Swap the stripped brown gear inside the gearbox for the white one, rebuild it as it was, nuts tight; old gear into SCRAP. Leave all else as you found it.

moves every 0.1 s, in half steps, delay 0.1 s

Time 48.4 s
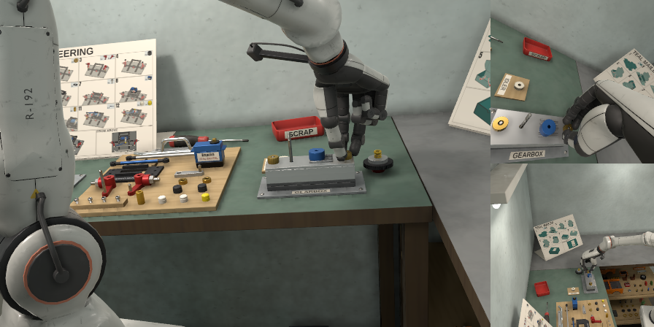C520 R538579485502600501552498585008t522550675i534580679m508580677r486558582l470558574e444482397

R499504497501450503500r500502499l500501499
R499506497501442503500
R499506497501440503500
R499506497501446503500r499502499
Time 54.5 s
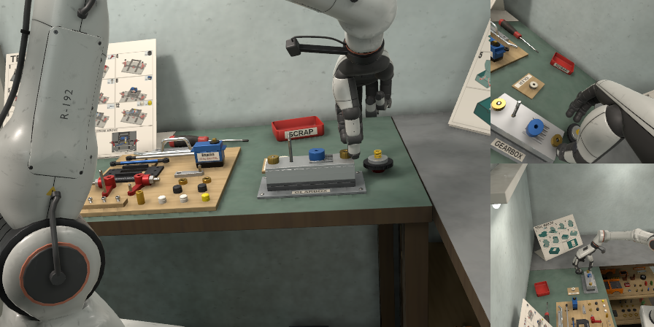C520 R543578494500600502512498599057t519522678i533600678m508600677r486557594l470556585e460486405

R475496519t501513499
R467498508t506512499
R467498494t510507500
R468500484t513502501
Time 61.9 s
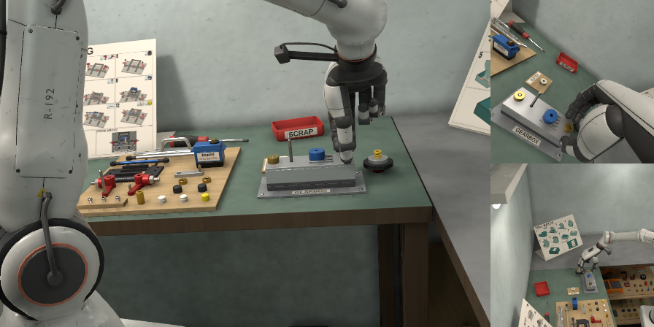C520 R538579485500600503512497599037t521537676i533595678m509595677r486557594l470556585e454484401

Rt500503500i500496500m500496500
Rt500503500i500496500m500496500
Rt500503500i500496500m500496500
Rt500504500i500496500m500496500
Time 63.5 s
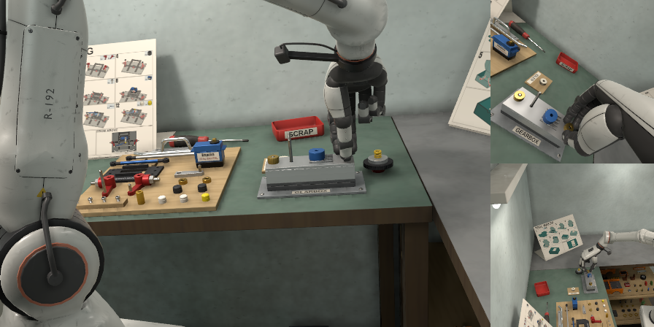C520 R538579485500600503512497599011t522549676i534582678m509582677r486557589l470557580e454484401

Ri499495499r500501496l500501497
R498496499r500501496l500501497
R498486499
R500474500t500509497r499501496l500501497
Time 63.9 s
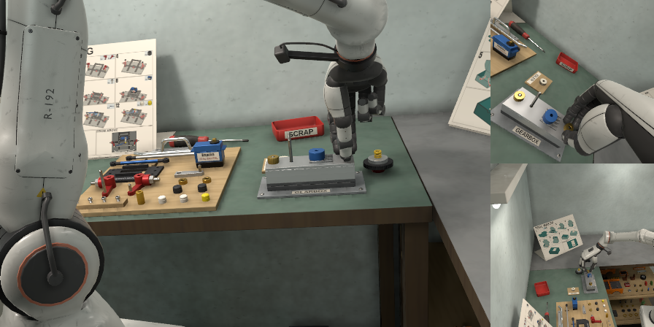C520 R538579485500600503512497599011t522549676i534582678m509582677r487558584l470558576e454484401

R501464498
R505462496
R514480487r500502499l500501499
R527508478
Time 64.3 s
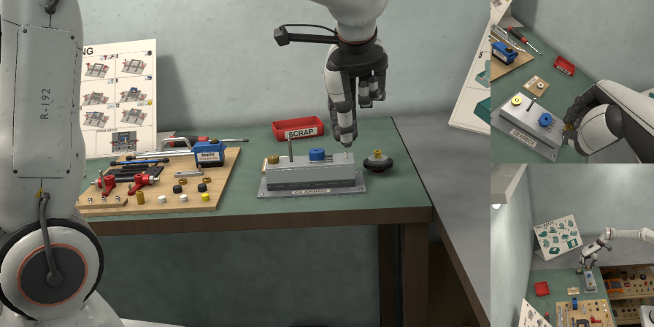C520 R539571484501600503512497599011t521549676i534581678m509582677r486558580l469559573e452483400

R542536465t501510497i499494498r500502499
R553552457t501509498i499495498r499502499
R556558457t501510497i499494498
R549556462t501512497m500495498
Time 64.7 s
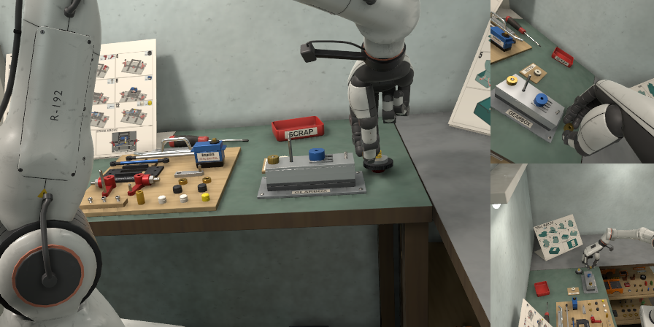C520 R549580477500600503512497599011t521549676i534581678m509582677r486561579l469560573e459485401

R528550476t501514496i498493498m500494498
R509542491
R498530499t501513496
R497520501t501510497i499494498m500495498
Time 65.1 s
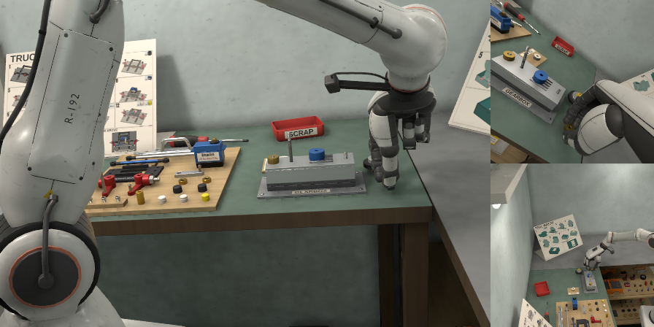C520 R554591473500600503512497599010t521550676i533581678m509582678r485561579l469560572e466488402

R498510499t501508498i499495498
hold
Rt501510497i499494498
Rt501511497i499493498m499494498
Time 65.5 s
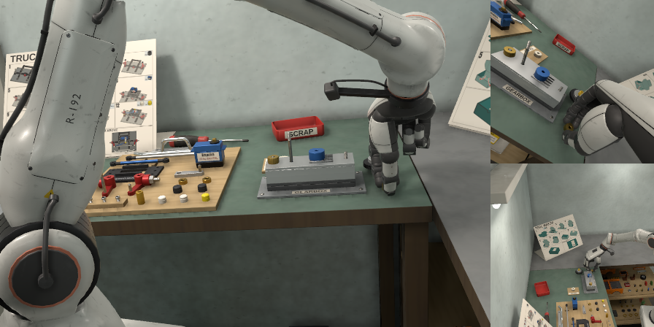C520 R554592473500600503512497599011t521550676i534581678m509582678r485561579l469560572e467488402

Rt501509497i499495498m499495498
R498500499t500503499i499498499m500498499
Rt500499500i500501500m501501500
Rt500498500i500501500m501501500
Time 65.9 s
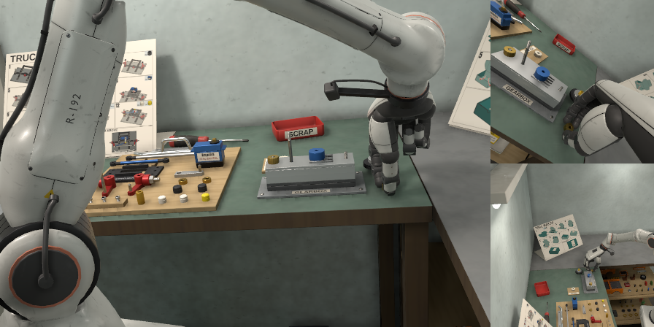C520 R554593473500600503512497599011t521549676i534582678m509583678r485561579l469560572e467488402

R498498499t500498500i500502500m500502500
Rt500497501i500502500m500502500
Rt500493501i500507500m500507500r500499502l500499502
Rt500489501i500509500m500509500l500500504
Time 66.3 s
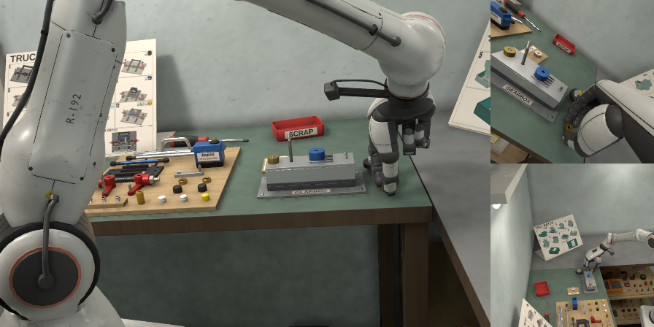C520 R554592473500600503512497599016t521547676i534585678m509586678r485561579l469560573e467488402

R498494499t500488500m500506500r500497508l501498505
R498476499t500491500r500498505l502497508
R498454499t500499500r501496506l502497505
R493438501500502500500t500504500r500498505l501498504
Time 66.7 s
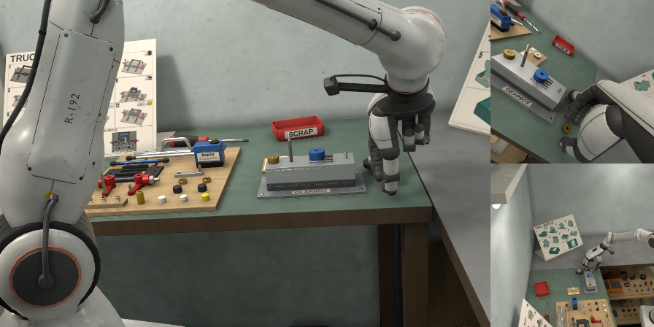C520 R554589473500600503512497599037t521535676i534593678m509593678r486558587l469557580e466488402

R485438503500504500500r500499504l500500503
R462444512500510500500t500503500l500500503
R435456521499516502500r500501502
R409458528500520500500r500501502
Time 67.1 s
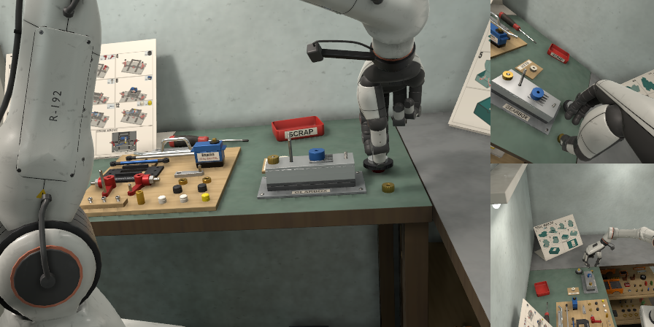C520 R549577475500600503518497598032t521539676i534593678m509593678r486556592l469556584e459485400

R393458533500526500500r500501502
R385458536500528500500
R387458537500526500500
R395460534500526500500
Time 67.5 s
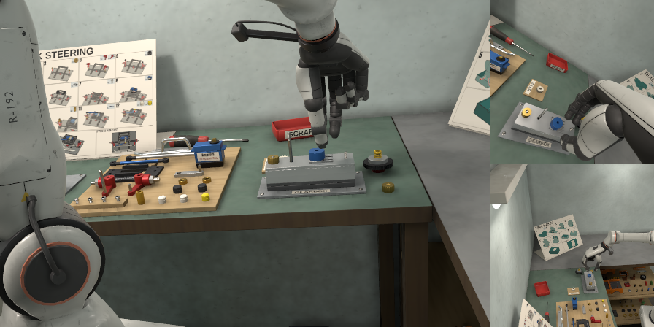C520 R525568482501600502537497593032t521540677i534593678m509593678r486557594l469556585e438481392

R402464533500524500500
R424480526502518501500
R446498517501512503500
R470530510500508504500
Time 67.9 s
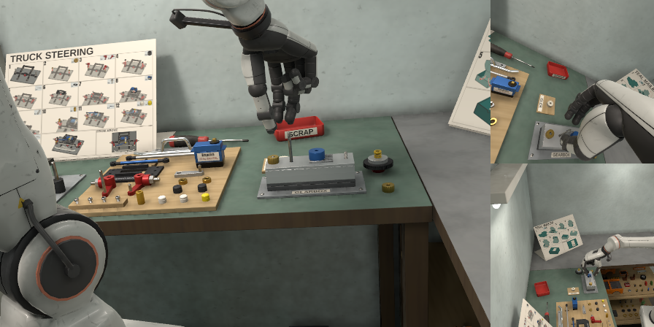C520 R506562488503600502551497586032t521540677i534593678m509593678r486557594l469556585e425481380

R489554503
R497566501
R500560500
R501546498
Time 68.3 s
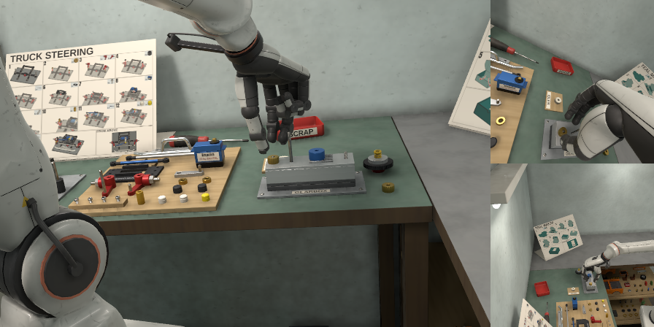C520 R504574489501600502553498585032t521540677i534593678m509593678r486557594l469556585e426481380

R499530497
R499514497
hold
hold
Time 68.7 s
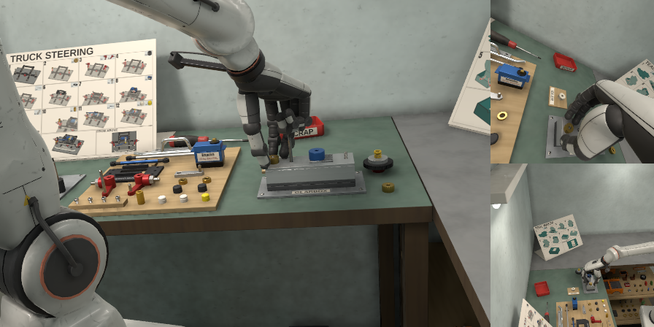C520 R504580489501600502553498585032t521540677i534593678m509593678r486557594l469556585e428481382

R500500500t500505500i500495500m500494500
hold
Rt501500500i500494500m500494500
Ri500494500m500494500
Ri500494500m500494500
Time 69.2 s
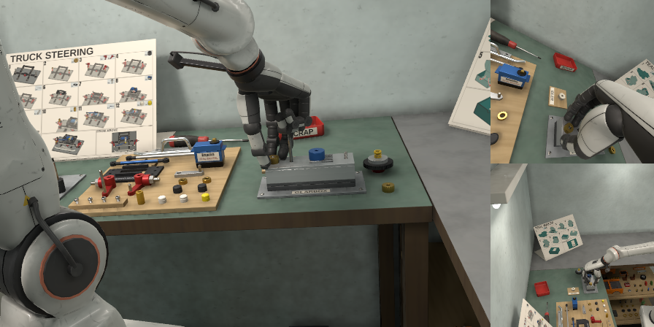C520 R504580489501600502553498585026t521540677i534588678m509587678r486557594l469556585e428481382

Ri500494500m500499500
Rt500501500i500494500
Ri499496500
Rt500511498i499496498m499493498r500500499l501500498
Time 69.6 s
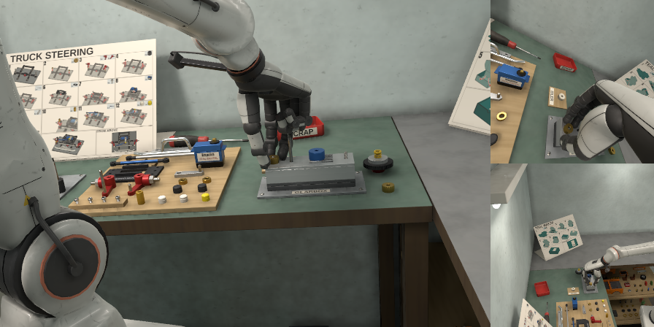C520 R504579489501600502553497585023t522539677i534582679m509585679r486557594l469556585e428481382

Rt501519495i498493496m499489495r500500496l501500496
Rt502526492i498489495m499487494r500500496
Rr500500496l501501496
R501500498500492500500t502524493m499488495r500500496l501501496
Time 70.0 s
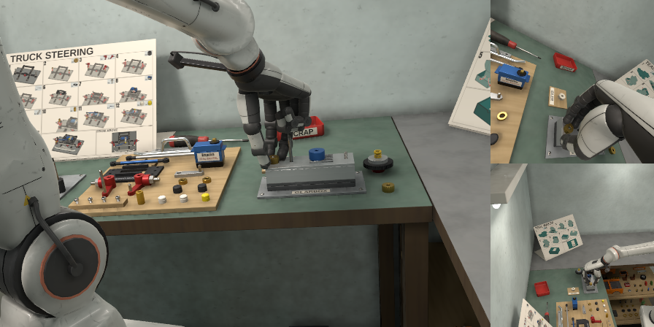C520 R504580489501600502553498585020t521541677i534581678m509583678r486557590l470556581e428481382

R501502498501478498500r500500496
R501502498501468498500r500501496l500501497
R502502496500462500500i497491497r500501496l500501497
R502502496501456503500
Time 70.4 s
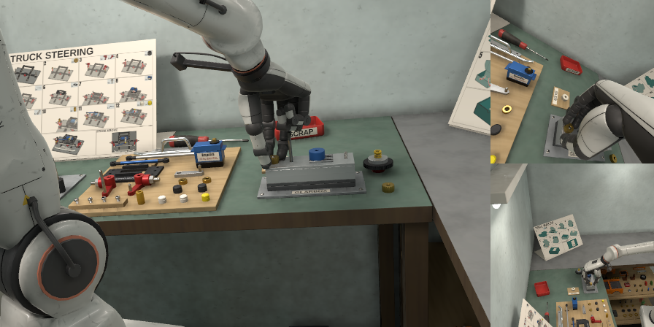C520 R504580489501600502541498591018t523541677i534579677m508582678r486557585l470557577e429481384

R501502498502452501500r499501497l500501497
R501502498502450501500
R499502497501442503500r499502498l500501498
R499502497499432502500r500502498
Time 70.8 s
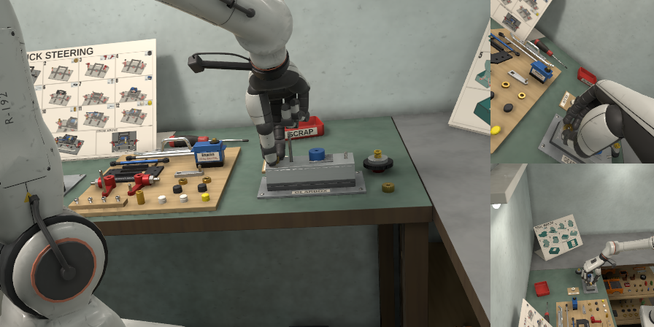C520 R504579489501600502507498600009t523549675i533580678m508580677r486558581l469559573e434481390

R499502497499432502500
R499502497501442503500r500502499
R499502497500462504500
R499502497499484502500
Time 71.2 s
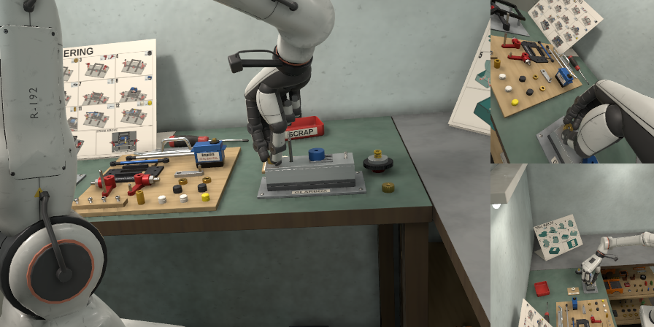C520 R504579489500600503464498593009t523549675i533580678m508580677r486560580l469559572e446482399

hold
hold
Rt500507498i499495498m500496498
R498500499t501500500i500500501m500499500
Rt500499500i500501500m500501500
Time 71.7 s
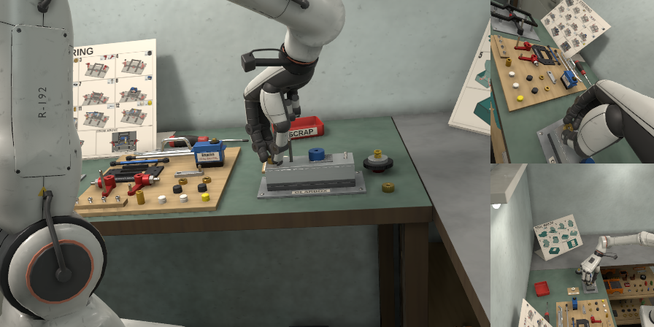C520 R504579489499600503454497589011t523548675i534581678m508580677r486561580l469559572e448483400

Rt500499500i500501500m500502500
Rt500498500i500502500m500502500
R499498497t500498500i500503500m500503500
Rt499489501i500512500m500513500r500497504l500500503
R498498499500502500500t499483501i500516500m501521500r500496505l500499505
R500496500500516500500t498485501i500513500m501515500r500500507l501496506
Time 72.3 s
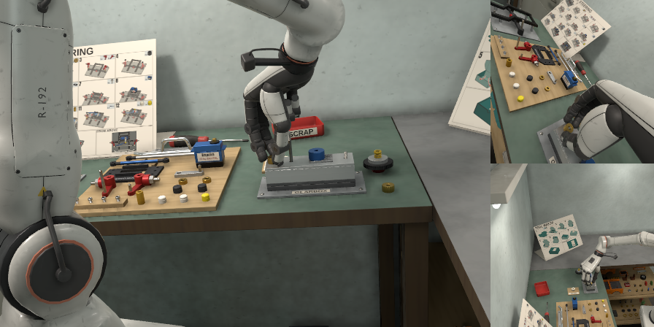C520 R504579489499600502454497589022t523544675i534587678m508587678r486560581l469559573e448483400

R500494500500534500500m501505500r500499505l501498506
R499492502500552500500t499498500m500499500l500500504
R499494502501564498500t500502500r500500503l500501504
R499492502502566496500t500504500r500500503
